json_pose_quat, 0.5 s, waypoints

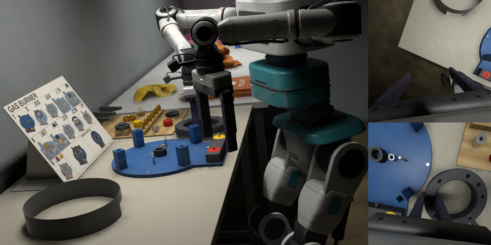R 323 -143 30, 1 4 -100, -47 -88 -4, 30. L 450 409 177, 0 0 -100, 5 -100 0, 128. Base. Camera 867 1586 587, -26 -92 -28, -94 31 -14
{"right": {"position": [0.323, -0.143, 0.030], "rotation": [0.022, -0.970, 0.242, -0.002], "gripper": 0.030}, "left": {"position": [0.450, 0.409, 0.177], "rotation": [0.001, 1.000, 0.027, -0.001], "gripper": 0.128}, "base": [0.000, 0.000, 0.000]}

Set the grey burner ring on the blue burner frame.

{"right": {"position": [0.322, -0.145, 0.129], "rotation": [-0.006, -0.970, 0.242, 0.003], "gripper": 0.000}, "left": {"position": [0.449, 0.410, 0.177], "rotation": [0.001, 1.000, 0.027, 0.000]}}
